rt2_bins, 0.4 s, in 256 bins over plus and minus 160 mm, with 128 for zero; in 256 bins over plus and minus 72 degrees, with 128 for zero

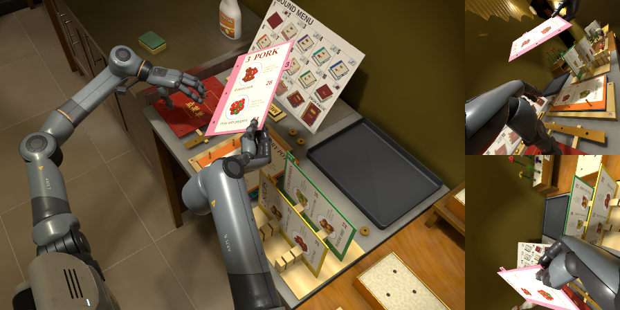R 562 171 365, 57 80 16, 63 -31 -71, 0, tips 16 40 123, 24 54 124, 6 53 124, -13 51 120. L 535 530 145, 37 -32 -87, -65 58 -49, 96, tips 17 13 122, 29 -106 123, 6 -107 125, -18 -107 121. Base. Camera 222 -327 1042, 30 53 -79, 87 -49 -1

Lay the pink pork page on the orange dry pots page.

0 113 151 61 143 143 112 255 129 128 128 128 128 128 128 128 128 128 128 128 128 128 128 128 128 128 0 128 128 128 128 128 128 128 128 128 128 128 128 128 128 128
